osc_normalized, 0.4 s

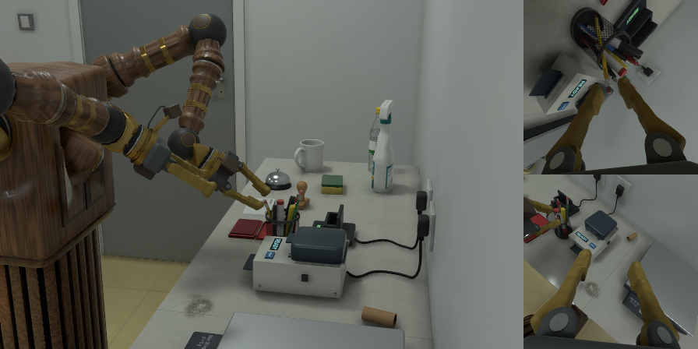R 432 -89 276, 71 38 -59, 47 -88 0, 60. L 487 161 157, 78 18 -60, 21 83 52, 24. Camera 776 -1144 655, -20 93 -32, 98 21 -1

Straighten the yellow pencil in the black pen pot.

[0.000, 0.000, 0.000, 0.000, 0.000, 0.000, -0.21, 0.034, 0.006, -0.029, 0.004, -0.001, 0.003, 0.87]
